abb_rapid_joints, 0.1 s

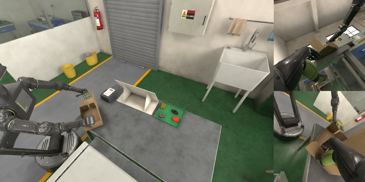R joints 78 24 -61 27 98 -103 -109, 577 -261 838, 3 -2 -100, -39 92 -3, 3, tips 16 38 124, 19 57 125, 5 54 124, -12 51 121, -28 54 110. L joints 46 28 -81 25 18 93 48, 519 171 745, 27 -91 -30, -9 28 -95, 70, tips 15 -4 124, 21 -89 126, 4 -89 125, -13 -90 121, -28 -91 108. Torso joints 337. Base. Camera 838 -955 1825, 18 70 -69, 96 -27 -3
T_ROB_R: MoveAbsJ [78.0,23.7,-61.4,26.7,97.6,-102.6,-109.5], vmax, fine, tool0;
T_ROB_R: g_MoveTo 2.7;
T_ROB_R: Set_thumb [16.2,38.1,123.5];
T_ROB_R: Set_index [18.5,57.3,124.8];
T_ROB_R: Set_middle [4.9,54.4,124.3];
T_ROB_R: Set_ring [-11.8,50.7,120.9];
T_ROB_R: Set_little [-27.7,53.7,109.6];
T_ROB_L: MoveAbsJ [45.8,27.7,-80.8,25.4,17.5,93.0,48.1], vmax, fine, tool0;
T_ROB_L: g_MoveTo 70.3;
T_ROB_L: Set_thumb [15.2,-3.8,124.1];
T_ROB_L: Set_index [21.0,-89.1,125.6];
T_ROB_L: Set_middle [3.8,-89.0,125.3];
T_ROB_L: Set_ring [-12.7,-89.8,121.5];
T_ROB_L: Set_little [-27.7,-91.3,108.1];
Set_torso [337.1];
Set_base [0.0,0.0,0.0];

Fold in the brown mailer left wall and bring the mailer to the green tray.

T_ROB_R: MoveAbsJ [77.1,23.3,-61.7,25.5,97.3,-101.9,-110.2], vmax, fine, tool0;
T_ROB_R: g_MoveTo 0.0;
T_ROB_R: Set_thumb [18.9,69.5,107.7];
T_ROB_R: Set_index [19.5,40.5,118.1];
T_ROB_R: Set_middle [4.2,44.8,120.0];
T_ROB_R: Set_ring [-11.8,47.2,119.1];
T_ROB_L: MoveAbsJ [45.9,29.3,-80.4,33.9,17.3,86.0,46.6], vmax, fine, tool0;
T_ROB_L: g_MoveTo 70.4;
T_ROB_L: Set_thumb [15.4,-3.7,124.0];
T_ROB_L: Set_middle [3.9,-89.6,125.3];
T_ROB_L: Set_ring [-12.6,-90.4,121.3];
T_ROB_L: Set_little [-27.7,-91.1,108.1];
Set_base [0.1,0.0,0.0];
